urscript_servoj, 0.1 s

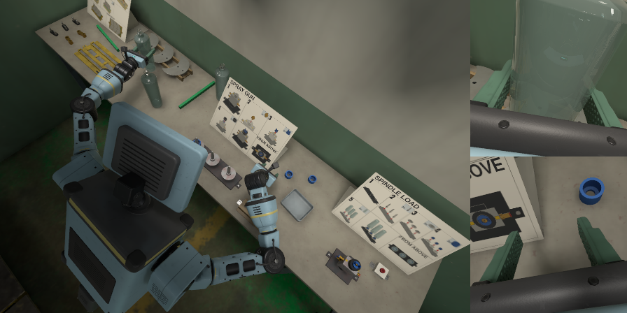R joints 97 42 -62 106 -143 79 56, 659 -219 91, 71 0 -71, -1 -100 0, 66. L joints 118 67 -101 49 -99 -11 17, 716 723 192, 97 26 -1, 26 -97 0, 73. Torso joints 335. Base. Camera 147 -339 1190, 37 24 -90, 66 -74 7
servoj([1.6949, 0.7284, -1.0793, 1.8450, -2.4927, 1.3854, 0.9835]) # right
rq_move(101) # right
servoj([2.0682, 1.1620, -1.7574, 0.8509, -1.7328, -0.1987, 0.3049]) # left
rq_move(87) # left
set_torso([0.335])
set_base([0.000, 0.000, 0.0000])

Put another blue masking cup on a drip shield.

servoj([1.6963, 0.7312, -1.0787, 1.8624, -2.4957, 1.3967, 0.9916]) # right
servoj([2.0700, 1.1784, -1.7520, 0.8690, -1.7283, -0.1982, 0.2965]) # left
rq_move(110) # left
set_base([0.015, -0.007, -0.0001])
